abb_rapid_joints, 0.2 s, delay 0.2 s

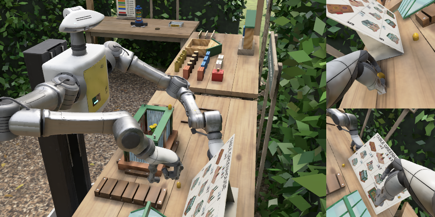R joints 68 104 -70 121 101 -42 3, 557 -442 240, 0 1 -100, 86 50 0, 19, tips 16 26 122, 17 76 123, 7 47 80, -11 44 71. L joints 60 21 -64 82 61 -53 4, 681 -89 7, 0 -1 -100, -44 90 -1, 10, tips 17 -32 122, 18 -69 124, 7 -47 80, -11 -43 71. Torso joints 674. Base. Camera 761 -1188 926, -23 84 -48, 96 26 -1
T_ROB_R: MoveAbsJ [67.7,104.2,-69.7,120.9,100.7,-42.3,3.0], vmax, fine, tool0;
T_ROB_R: g_MoveTo 19.4;
T_ROB_R: Set_thumb [15.6,25.7,122.3];
T_ROB_R: Set_index [17.2,75.7,123.3];
T_ROB_R: Set_middle [6.9,46.9,79.8];
T_ROB_R: Set_ring [-11.0,43.6,70.8];
T_ROB_L: MoveAbsJ [60.3,21.0,-63.6,81.8,60.6,-53.2,3.6], vmax, fine, tool0;
T_ROB_L: g_MoveTo 9.8;
T_ROB_L: Set_thumb [16.6,-32.1,122.5];
T_ROB_L: Set_index [18.0,-69.4,123.8];
T_ROB_L: Set_middle [6.5,-46.9,80.4];
T_ROB_L: Set_ring [-10.9,-43.4,71.5];
Set_torso [673.7];
Set_base [0.0,0.0,0.0];

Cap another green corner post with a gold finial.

T_ROB_R: g_MoveTo 19.2;
T_ROB_R: Set_thumb [15.6,26.4,122.2];
T_ROB_R: Set_index [16.9,75.7,123.2];
T_ROB_R: Set_middle [6.9,46.9,79.9];
T_ROB_R: Set_ring [-11.0,43.6,70.5];
T_ROB_L: g_MoveTo 2.6;
T_ROB_L: Set_thumb [17.1,-36.1,122.5];
T_ROB_L: Set_index [18.7,-65.6,124.0];
T_ROB_L: Set_middle [6.4,-46.3,80.1];
T_ROB_L: Set_ring [-10.9,-43.4,71.6];
Set_base [-0.2,0.0,0.0];
